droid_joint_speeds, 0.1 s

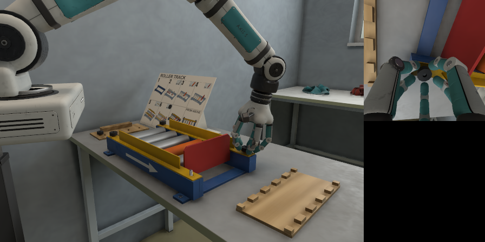R joints -4 53 81 11 55 -81, 648 76 85, -15 14 -98, 21 97 11, 39, tips 0 -27 147, 26 -9 146, 14 24 146, -16 22 147, -26 -8 147. Torso joints 732. Base. Camera 251 -632 378, 25 94 -26, 97 -26 -2

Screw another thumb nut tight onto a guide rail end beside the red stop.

[0.01, -0.01, 0.04, 0.03, -0.03, -1.99, 0.75, 0.000, 0.000, 0.000, 0.000, 0.000, 0.000, 0.000, 0.000, 0.000, 0.000, 0.000, 0.000, 0.000, 0.000, 0.000, 0.000, 0.000, 0.000, 0.00]
